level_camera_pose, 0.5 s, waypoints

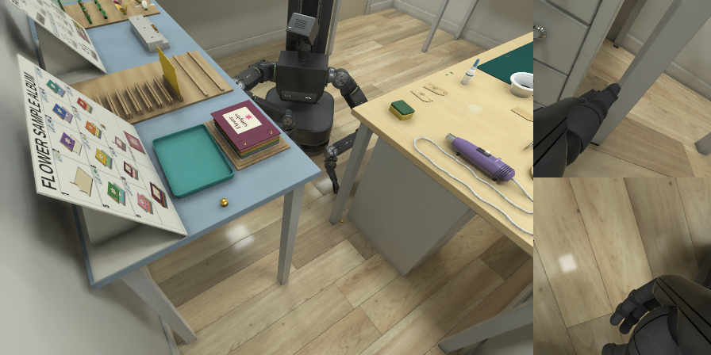R 182 1103 1101, 72 57 -40, -50 82 28, 18, tips 13 24 105, 20 55 105, 5 55 105, -8 34 56, -18 33 50. L 310 1207 940, -67 36 -64, -73 -22 64, 25, tips 47 -87 63, 22 -120 81, 4 -129 86, -15 -121 82, -33 -100 75. Base. Camera 1368, 1 77 64, 100 -1 0
R546776525572557460450582528018t500500500i500500500m500500500r500500500l500500500 L578802485433536436427478564025t500500500i500500500m500500500r500500500l500500500 B500500500

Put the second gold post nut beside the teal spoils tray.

Ri500500499l499500500 L582811476440523423421467552024m500500499r500501500l500497496
